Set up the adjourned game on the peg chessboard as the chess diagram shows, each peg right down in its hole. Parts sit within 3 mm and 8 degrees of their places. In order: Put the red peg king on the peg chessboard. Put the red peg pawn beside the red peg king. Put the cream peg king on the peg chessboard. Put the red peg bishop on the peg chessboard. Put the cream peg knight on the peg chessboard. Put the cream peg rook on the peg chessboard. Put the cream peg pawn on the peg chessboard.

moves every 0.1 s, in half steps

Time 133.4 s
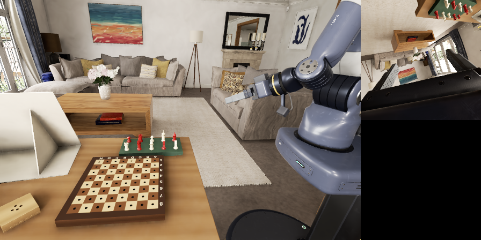C522 R551539406438549562428496431110e618432382

hold
B501497502
B503489508
R500500503 B507479516
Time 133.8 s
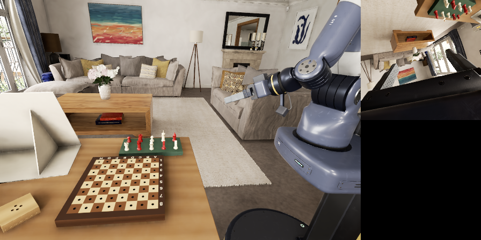C522 R550539407437548561429496429110e617432383

B511469523
B514460529
B517452535
B520445541
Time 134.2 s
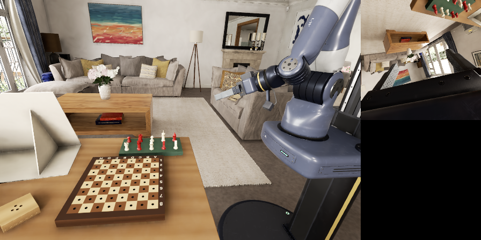C522 R542539417432549555436496423110e611432398

B522441544
B523438547
B523437547
B523438546
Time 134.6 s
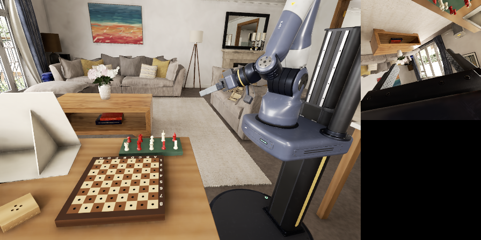C522 R527539430425549545447496415110e599432420

B522439545
B520444542
B517451536
B515458532
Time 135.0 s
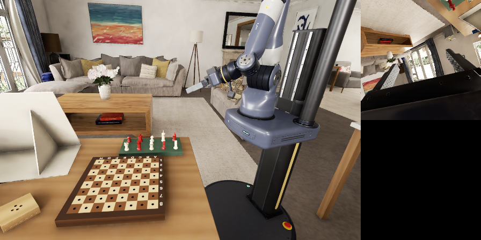C522 R514539439420549535458496409110e586432439

B512468524
B508477517
B504488509
hold
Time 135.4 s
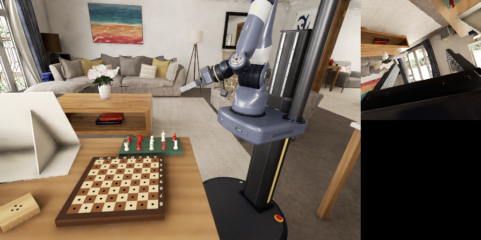C522 R508539442419549532462496408110e579432447

hold
hold
hold
hold
R490496497500500500460
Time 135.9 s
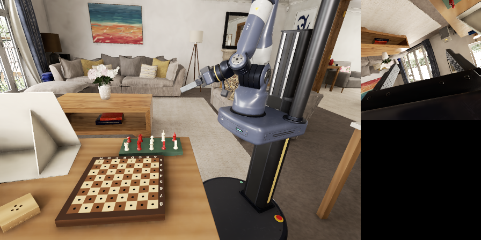C522 R508539442419549532462496408110e579432447

R477494493500500500460
R458488490500500500460
R445484485499502498460
R427478479499502498460
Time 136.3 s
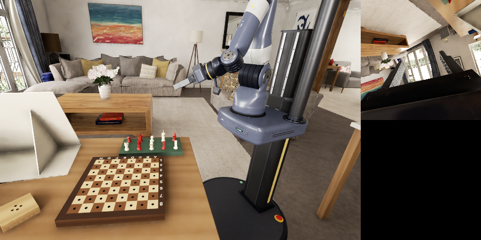C522 R498536439419549532461496408078e577433446

R410474474498504497460
R401472472498508494463
R398472471497512492500
R401472472494516489500
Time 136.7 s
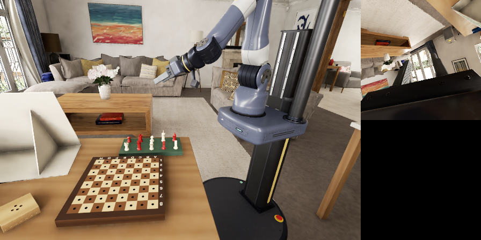C522 R480531434423553536456497410046e569434442

R403474475492522483500
R417478479489526480500
R436484484487526480500
R452488487484526480500
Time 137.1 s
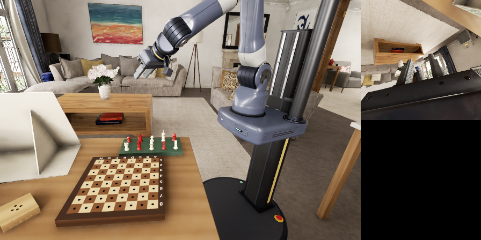C522 R460526429441567545438497422036e557437436

R460492491481524477500
R467494493480522478500
R471494495477522477500
R476494496476520476500
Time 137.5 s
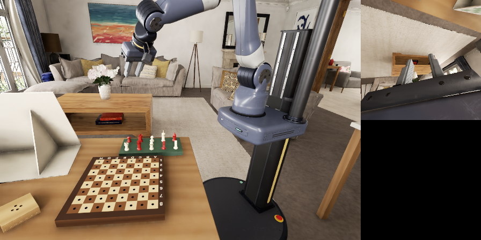C522 R453525428462583541425498434036e548441435

R479496496474518477500
R482496497474516477500
R483494498473516478500
R482494497471516480500
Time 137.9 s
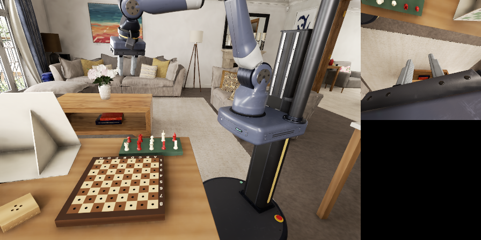C522 R449524427481595526417499444036e539445436

R482494497471514480500
R481494495469514481500
R482492494468514482500
R482490494468514482500
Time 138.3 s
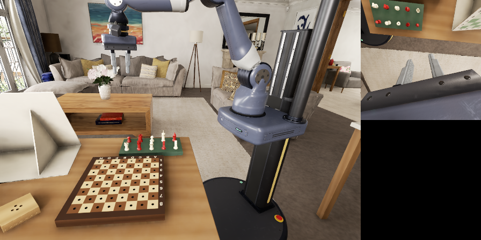C522 R445522425496600505411499454036e530450439

R481490495468516482500
R481490495469516484500
R481490495468516485500
R482490494467518488500
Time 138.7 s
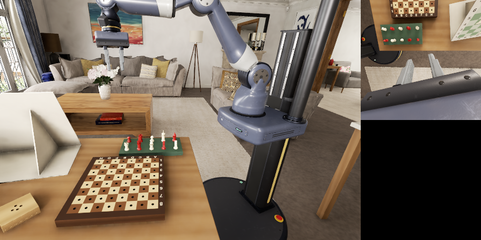C522 R440520424507598481406500465036e521457444

R481490495468520489500
R481488495468520489500
R482488497470520491500
R483490495475518494500
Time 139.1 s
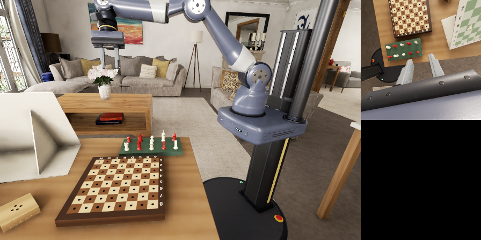C522 R436518423509590458402500479036e515463449

R485490497479514496500
R489494499485510497500
R493494501492506499500
R497496500496502501500
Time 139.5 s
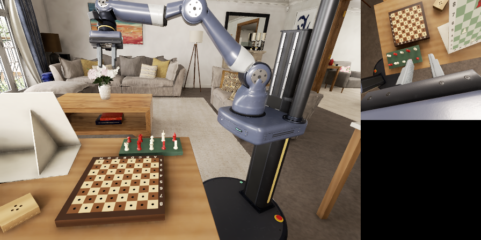C522 R433517422508586449401500485036e513465451

hold
hold
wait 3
R504498502
R506496501
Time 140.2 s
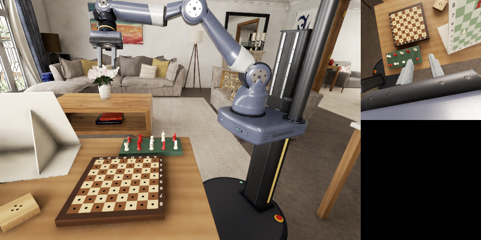C522 R433517422508586449401500485036e513465452

hold
hold
hold
R504504499500502500500
R509510495500506500500
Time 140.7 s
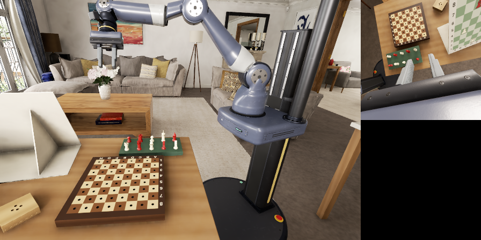C522 R434518422507586449401500486036e514464452

R512516493502512499500
R513518490503520500500
R513524487503528500500
R514526486503534500500
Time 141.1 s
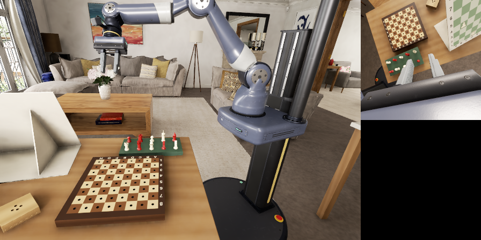C522 R436523420499586450400500503036e519459450

R516528488503536500500
R517526489503538500500
R517526489503538500500
R517528486503536500500
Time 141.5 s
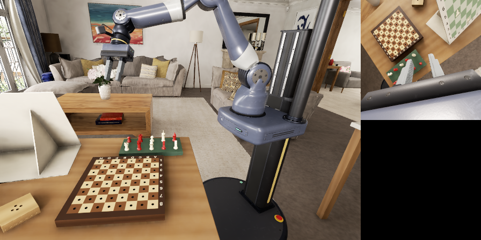C522 R439529417485587454405500531036e527452448

R517528486504536499500
R518528488504538499500
R518528488502538499500
R520528489502538499500
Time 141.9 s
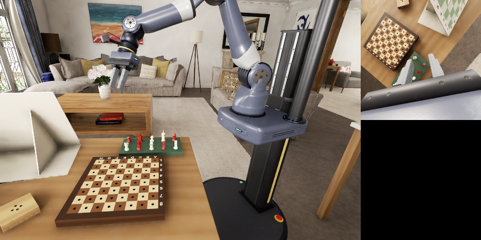C522 R442536414474588461417500556036e533448446

R520528489503538498500
R520526489503538498500
R517528489503538498500
R520528489503538498500
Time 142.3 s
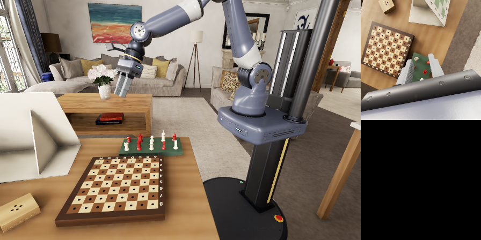C522 R446542411466590472437500578036e537445442

R520528489502538499500
R520528489502538499500
R520528489503538498500
R521528491503538498500
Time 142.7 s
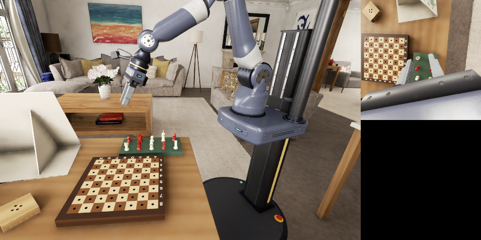C522 R450548408460590484461500592036e539445438

R521528491500538497500
R523528490500538497500
R523528490500538497500
R521526491500538497500
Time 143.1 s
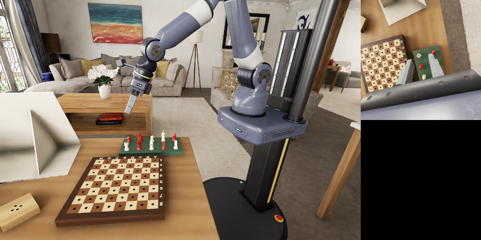C522 R454555406459591495488500599036e538446433

R521528491500540497500
R521528491500538497500
R521530491500538497500
R521532491499536498500
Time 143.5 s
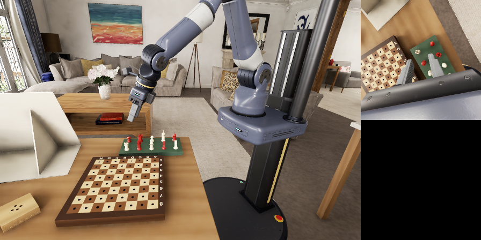C522 R459561403461592507517500599036e537449428

R518536493499528498500
R515540496500522497500
R509532498500514500500
R504524499500506500500
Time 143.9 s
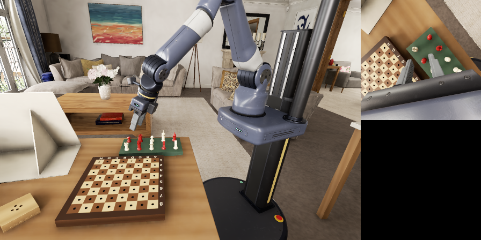C522 R461569402463592512530500595036e533452423

R503512500
hold
hold
R501508502
R501520502
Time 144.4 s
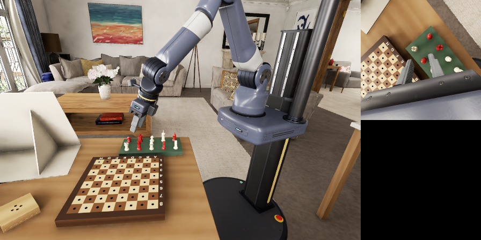C522 R461570402464592512530500595036e532454422

R501538502498498501500
R501552502
R501562502498498501500
R500558500
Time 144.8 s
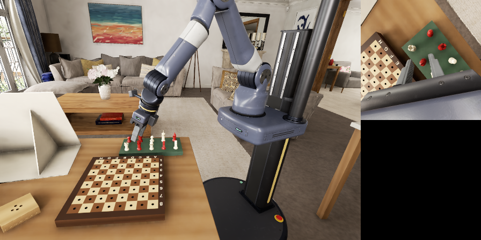C522 R461581402463592511529501596036e527459420

R501546502
R501526502498500501490
R501512502
R501506502
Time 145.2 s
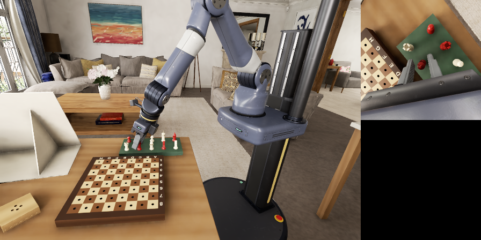C522 R461589402463592510529501596027e523463418

hold
R501500502
R501498502500500500474
hold
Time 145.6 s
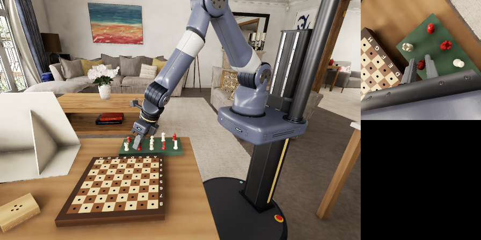C522 R461589402462592510529501596022e523464418

hold
hold
hold
R501488502
R501478502
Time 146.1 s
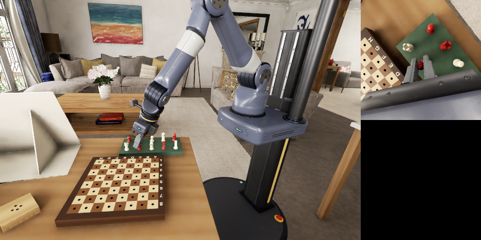C522 R461588402463592510529501596014e523463418

R503470500
R501468502
R501478502
R501492502
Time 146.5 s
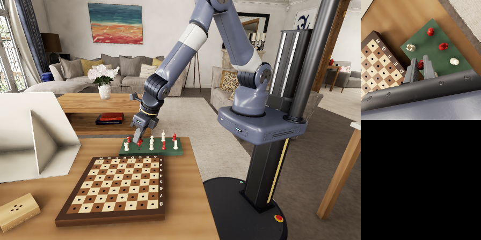C522 R461583402463592510529501596014e526460420

R501498502
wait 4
R500500503
hold
hold
hold
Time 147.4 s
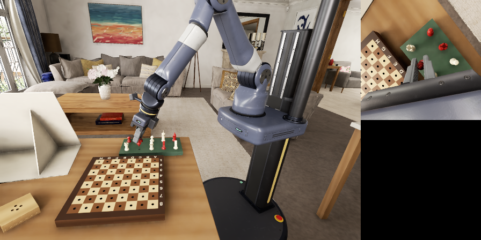C522 R461583402463592510529501596014e526460420

R500490500
R500480497500498500500
R498474488500492500500
R495474478500486500500
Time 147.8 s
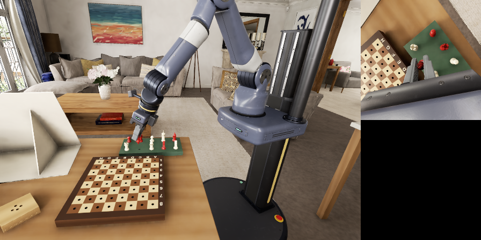C522 R461579400462592509525501597014e528458420

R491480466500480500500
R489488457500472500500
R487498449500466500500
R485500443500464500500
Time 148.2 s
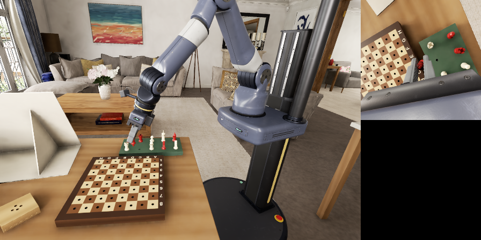C522 R458577390461592501504500600014e528458418

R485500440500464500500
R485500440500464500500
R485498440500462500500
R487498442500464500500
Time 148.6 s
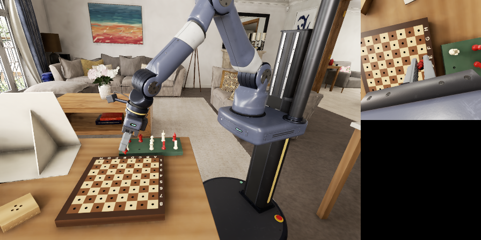C522 R455577378462592493480500598014e526462415

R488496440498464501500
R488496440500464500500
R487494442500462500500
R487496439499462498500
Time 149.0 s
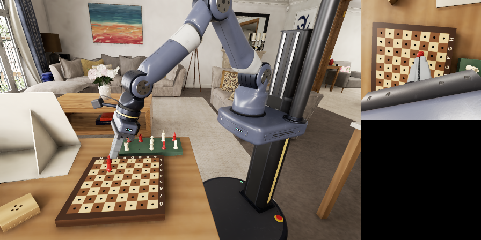C522 R451577364466592482451499587002e524466411

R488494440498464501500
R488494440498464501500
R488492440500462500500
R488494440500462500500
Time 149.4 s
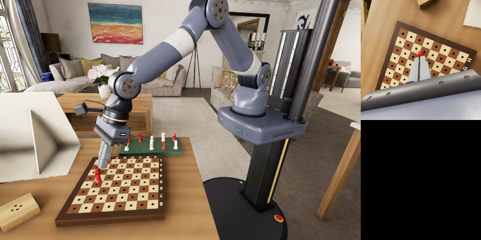C522 R448576350473592474429499570002e522473407

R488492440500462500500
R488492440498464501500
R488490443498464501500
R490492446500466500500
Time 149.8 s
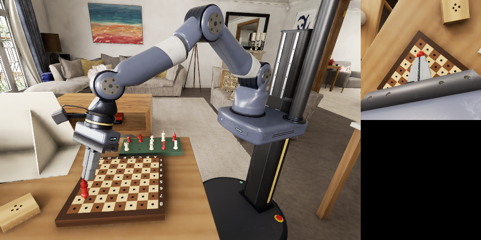C522 R445574337480592467413499549002e518481403

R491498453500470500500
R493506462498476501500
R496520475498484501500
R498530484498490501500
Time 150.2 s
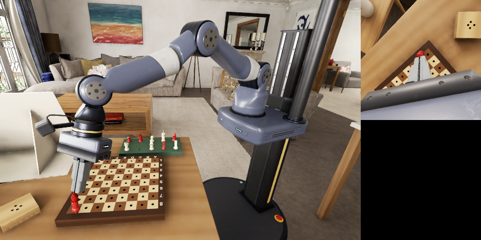C522 R444577329485592465406498534002e515492399

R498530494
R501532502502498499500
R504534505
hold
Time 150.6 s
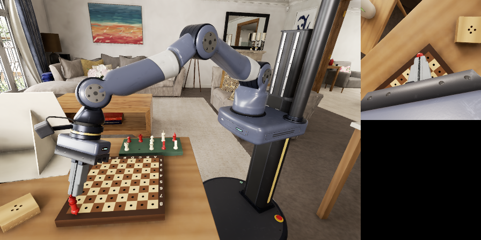C522 R443577328484591462405497533002e515494399

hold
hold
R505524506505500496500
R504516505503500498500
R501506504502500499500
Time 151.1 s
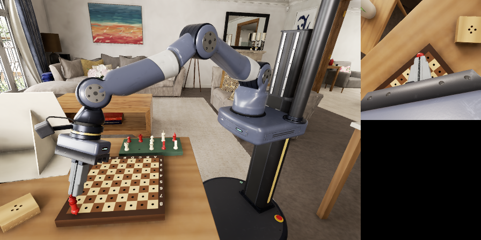C522 R443577328485591462405498532002e515494399

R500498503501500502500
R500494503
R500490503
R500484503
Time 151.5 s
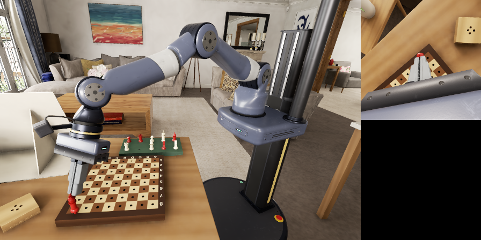C522 R443576328484591462405497532002e515493399

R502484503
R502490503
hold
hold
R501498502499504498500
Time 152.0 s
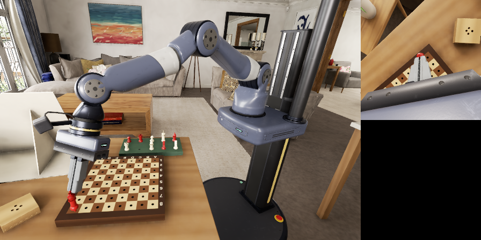C522 R443575329484591462405497532002e515492399

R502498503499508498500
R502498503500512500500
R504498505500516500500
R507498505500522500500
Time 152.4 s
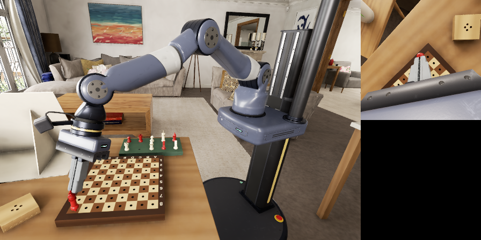C522 R443575329482591463409498540002e516490399

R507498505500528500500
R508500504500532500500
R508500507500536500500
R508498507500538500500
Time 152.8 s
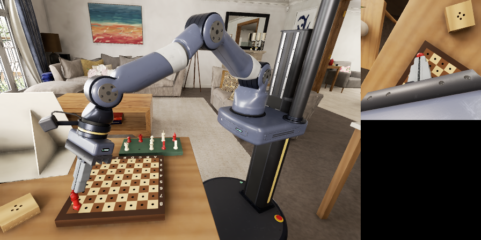C522 R444575330474591469421498561002e519486398

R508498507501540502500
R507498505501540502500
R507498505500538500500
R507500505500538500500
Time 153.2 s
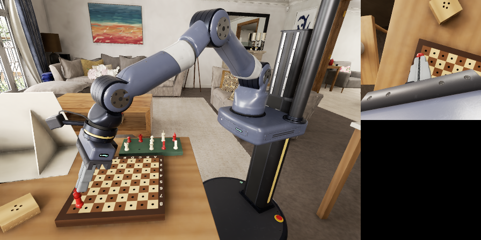C522 R446575330466591478441498581002e522485395

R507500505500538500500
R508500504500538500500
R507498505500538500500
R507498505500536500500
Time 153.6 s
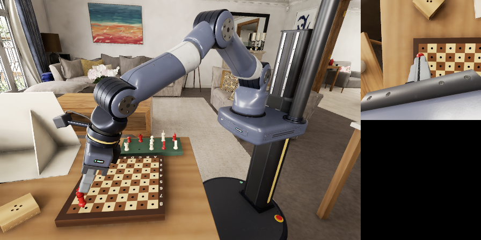C522 R447575331461591488467498594002e524486392

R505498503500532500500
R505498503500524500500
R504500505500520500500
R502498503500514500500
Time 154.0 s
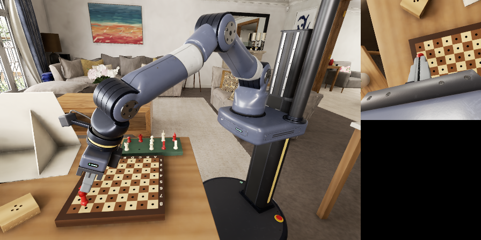C522 R448576331460591496486498599002e525488390

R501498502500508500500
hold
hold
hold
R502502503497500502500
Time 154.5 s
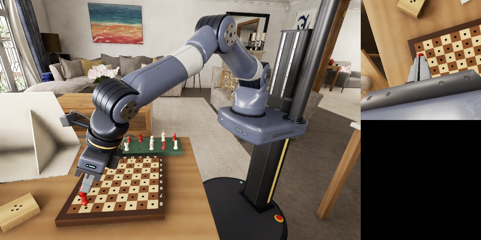C522 R448576331460591498490498599002e525489389

R504506505
R504506505
R501508502
R501510502
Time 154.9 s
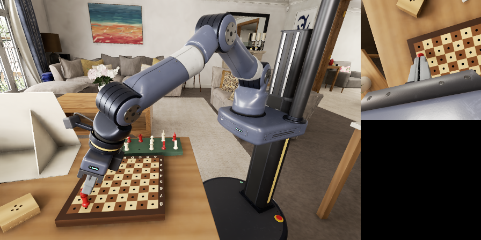C522 R448577331459591496490499599002e526489389

R501510502
R501510502
R501510502
R501506502
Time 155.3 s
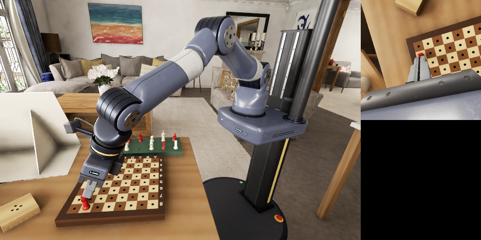C522 R448580331459591496490499599002e525490389

hold
hold
R501502504500500500534
hold
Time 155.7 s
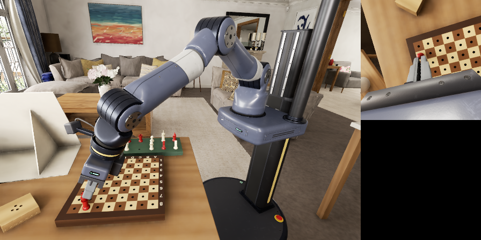C522 R449580331458591497490499599009e525490389

hold
hold
hold
hold
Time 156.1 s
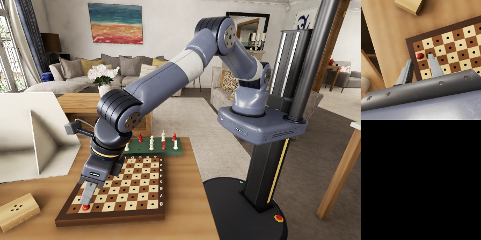C522 R448581331458591497490499599036e525490389

R501492502
R501484502
R501470502
R501454502
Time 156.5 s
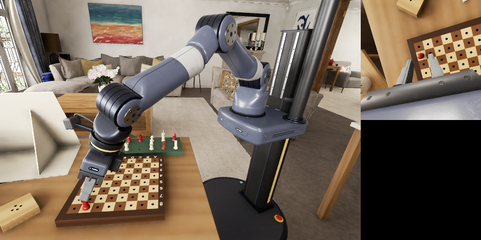C522 R448576331458591497490499599036e526488389

R502444509
R501450520
R501466540
R500480561
